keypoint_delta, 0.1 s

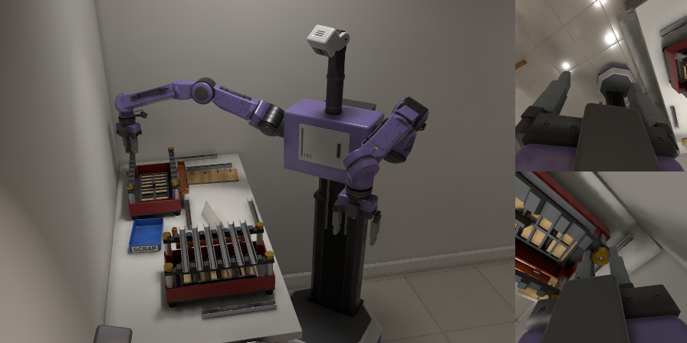R -541 939 2013, 1 100 0, -89 1 45, 27. L 256 814 1190, 0 100 0, -86 0 50, 94. Base. Camera 1975, 0 46 89, 100 1 0

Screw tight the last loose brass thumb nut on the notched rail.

R500500499467501506531500498 L500500500
